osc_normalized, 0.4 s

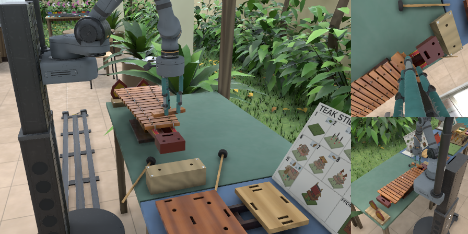R 403 -225 189, 1 0 -100, 13 -99 0, 40. Base. Camera 84 -1299 614, 28 88 -38, 95 -30 0

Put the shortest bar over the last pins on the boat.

[-0.153, -0.160, -0.079, 0.015, 0.001, -0.179, 0.54, 0.000, 0.000, 0.000]
